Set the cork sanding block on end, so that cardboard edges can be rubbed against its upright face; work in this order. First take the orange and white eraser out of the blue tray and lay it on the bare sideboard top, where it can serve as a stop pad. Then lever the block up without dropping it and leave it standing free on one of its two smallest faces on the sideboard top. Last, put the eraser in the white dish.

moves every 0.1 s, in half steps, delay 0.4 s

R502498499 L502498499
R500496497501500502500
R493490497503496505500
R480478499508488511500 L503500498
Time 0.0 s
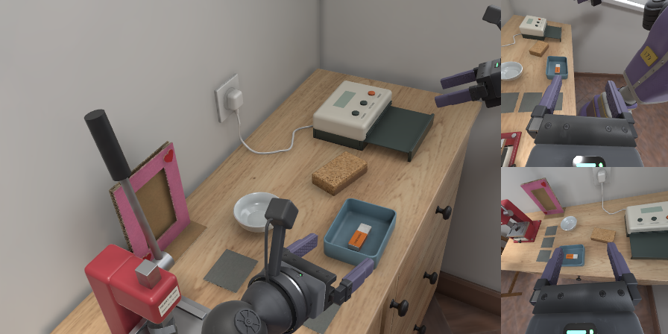C539 R569616436415541532540513591068e664586408 L518620357565524572575492435068e524632287

R466464497512482521500e487514526
R457450491517476527500e479520532
R451440483521468534500e473528538
R449436472525458536500
R451438461528452536500
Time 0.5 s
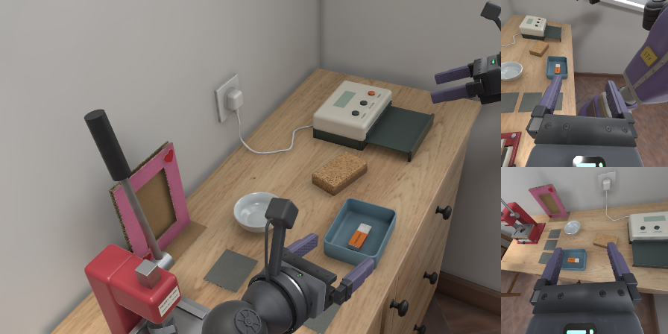C539 R566613436411535528534511593068e663587410 L518620357565524572575492435068e524632287

R457446452530446535500e454550549
R464464445532442531500e446554548
R471488442536442523500e439560545
R476514446538444515500e436566541
R481544455538448502500e429566531
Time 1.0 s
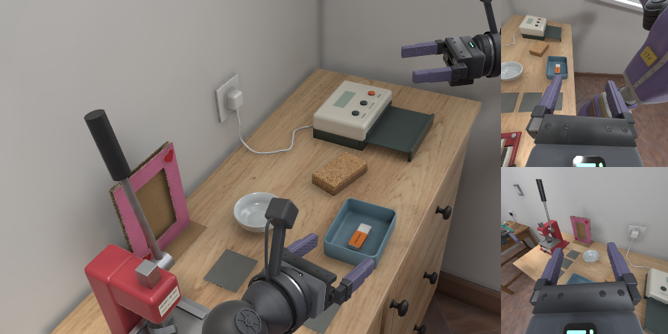C539 R552597430400501497496494600068e656594420 L518620357565524572575492435068e524632287

R480570468539456490500e426564523
R478592483538466478500e424564514
R476608497536474467500e421562506
R477618509533482460500e423558498
R482622515528488453500e425554491
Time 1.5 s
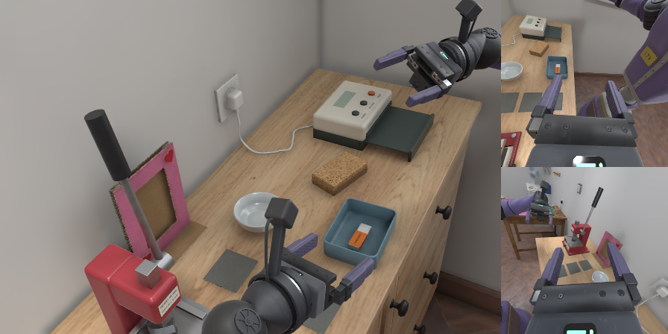C539 R544601417416499446450461578068e640609430 L518620357565524572575492435068e524632287

R487618516525494448500e429546486
R494610516520500449500e436542482
R502598513517504451500e443536479
R507584510514504454500e449528480
R509568506511504460500e457522481
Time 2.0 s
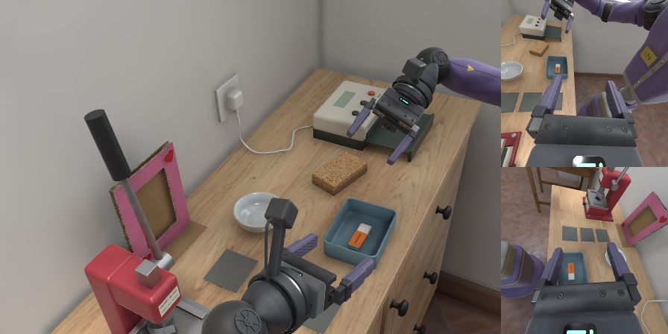C539 R537632418436543436423465553068e621626431 L518620357565524572575492435068e524632286

R510552503507504468500e466516483
R510534500504504478500e475510488
R508518497504502488500e483504493
hold
R503498500502500499500
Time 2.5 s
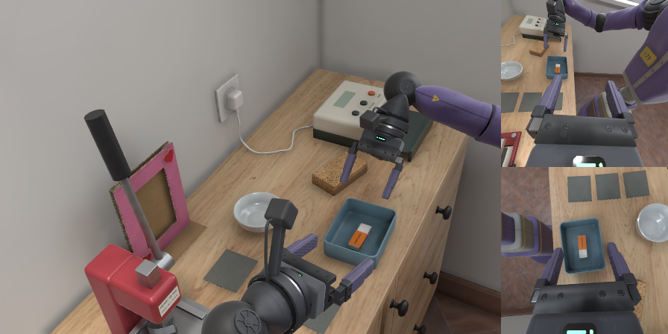C539 R538656421460573444415494553068e608635426 L518620357565524572575492435068e524632286

R503498500
hold
hold
hold
R505498497
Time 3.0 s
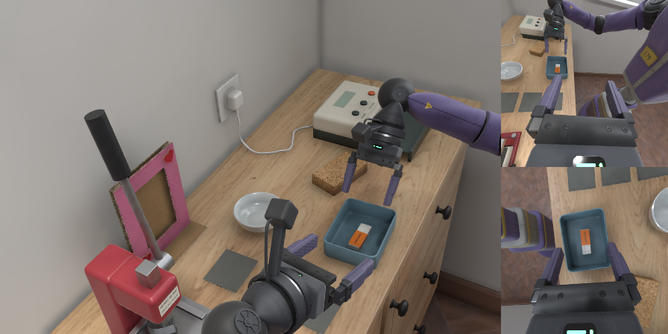C539 R538659421466577446416500554068e605636424 L518620356565524572575492435068e524632286

R505496497
hold
R503498498
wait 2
R502498499500500500476
hold
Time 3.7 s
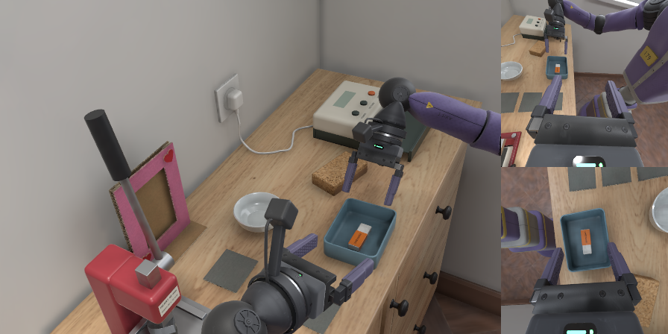C539 R539659421465577446416500554068e605636424 L518620357565524572575492435068e524632286

hold
hold
hold
hold
hold
hold
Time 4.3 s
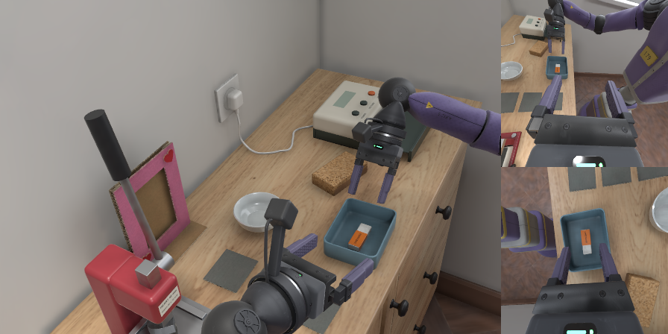C539 R539659421466577446416500554044e605636424 L518620357565524572575492435068e524632286

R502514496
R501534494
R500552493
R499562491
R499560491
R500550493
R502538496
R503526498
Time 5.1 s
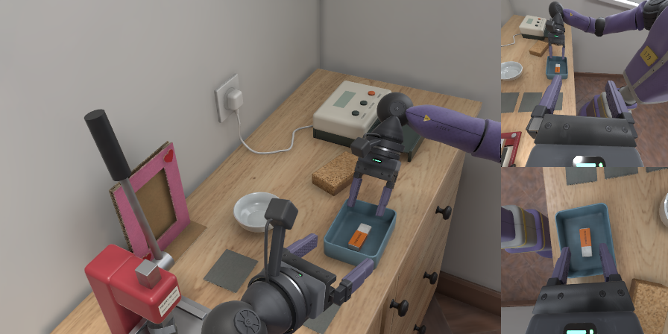C539 R538668420466577446416500554044e606639423 L518620357565524572575492435068e524632286

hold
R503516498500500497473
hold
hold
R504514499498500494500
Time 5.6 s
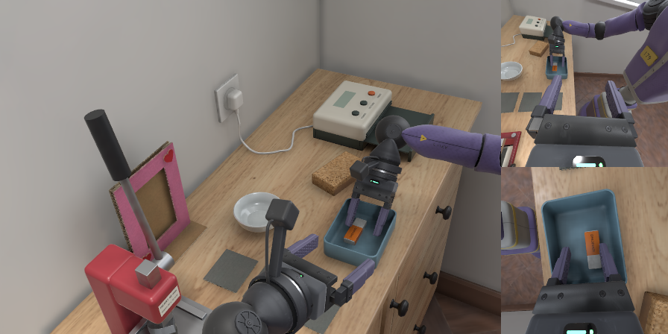C539 R537677419464576446416498554044e605642420 L518620356565524572575493435068e524632286

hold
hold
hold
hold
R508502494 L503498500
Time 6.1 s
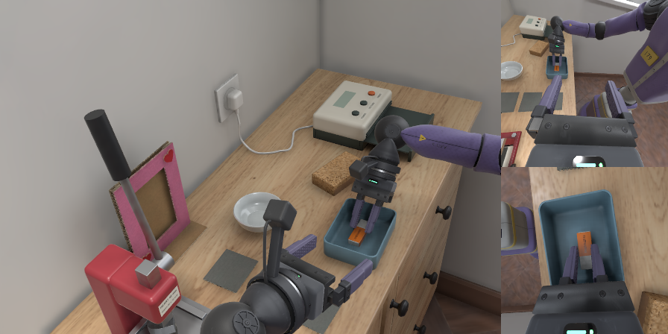C539 R537677420463576446416498554019e605642420 L517620356565524572575492435068e524632287

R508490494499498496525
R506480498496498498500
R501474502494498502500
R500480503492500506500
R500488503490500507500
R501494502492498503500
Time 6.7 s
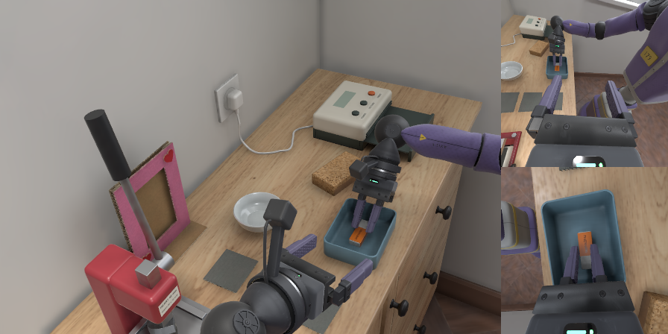C539 R537677419465576446416499553017e605642420 L517620357565524572575492435068e524632287

R503496500497498502500
hold
hold
hold
hold
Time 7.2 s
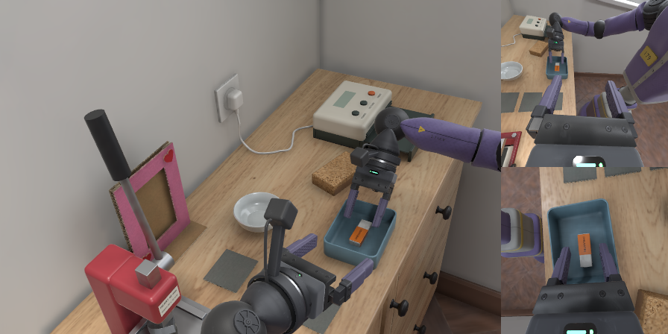C539 R537673420463571440415500552044e604641421 L517620356565524572575492435068e524632286

hold
R503514498
R504528495
R504528495
R503522498
R504514499
hold
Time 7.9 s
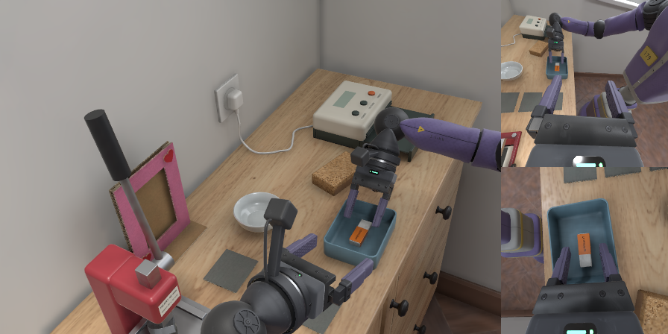C539 R537674420463570440415500552044e604641421 L517620356565524572575492435068e524632286

hold
R502498499502502499473
hold
R503498498500500500500
hold
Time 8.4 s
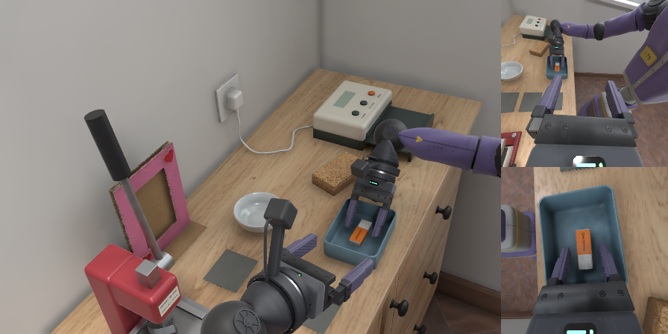C539 R537679420463570440415500552044e604642420 L517620356565524572575492435068e524632286

hold
R502498499500500500493
hold
R503498498
hold
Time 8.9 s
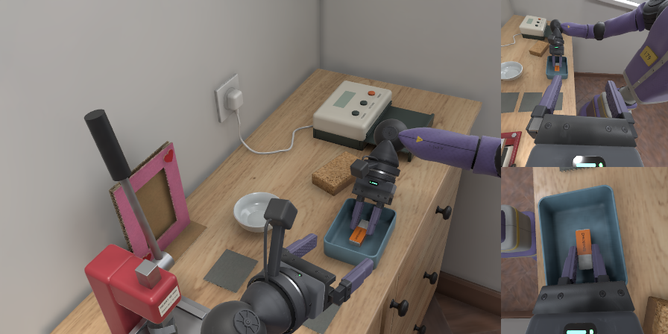C539 R537679420463571440415500553021e604642420 L517620356565524572575492435068e524632286

hold
hold
R502480499500502500500
R503460500500506500500
R514442510500512500500
R526434523498520501500e532492514
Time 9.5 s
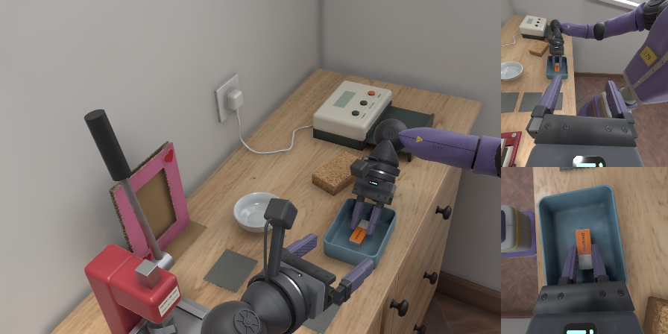C539 R537679420463571440415500553021e604642420 L517620356565524572575492435068e524632286

R546448544498528501500
R561470559500534500500
R569486566500536500500
R570496568500536500500
R570502568500534500500
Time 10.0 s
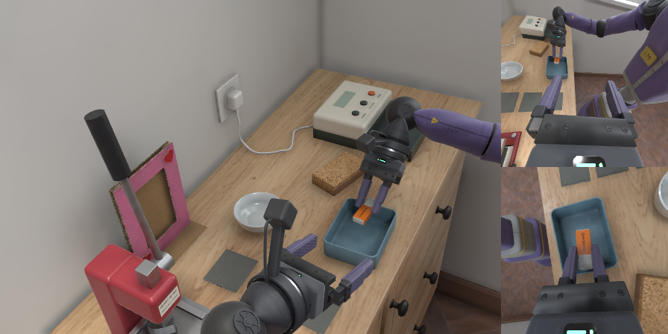C539 R541667424456571445422500563021e609641422 L517620356565524572575492435068e524632286

R570506568500534500500
R570514568500536500500e546494492
R567522568500536500500
R558538557502534499500
R543552543502530499500
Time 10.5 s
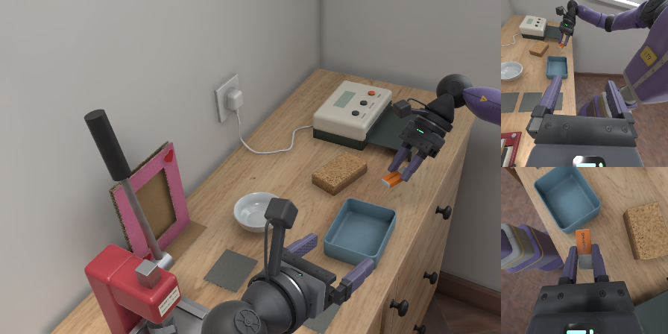C539 R559664443440571462447500585021e629637425 L518620357565524572575492435068e524632287

R523552523500520500500
R506542505500510500500
R499532498502506499500
R498520497
R501510494
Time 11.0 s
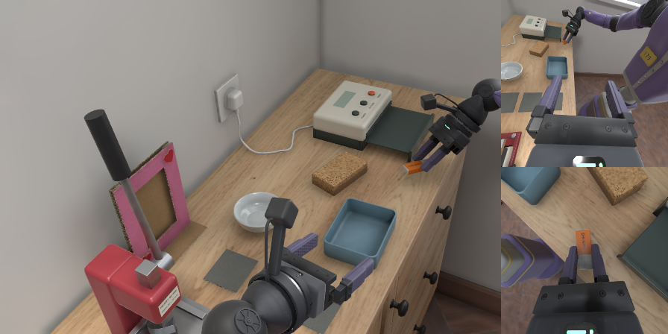C539 R574674458431570482474500597021e639637422 L518620357565524572575492435068e524632287

hold
hold
R502498499
hold
hold
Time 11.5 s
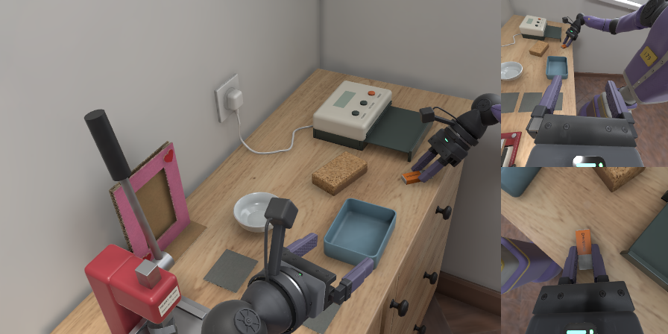C539 R573680459431571485478500598021e638640420 L518620357565524572575492435068e524632287

hold
hold
hold
R499498496
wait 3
R500498497500500500510
hold
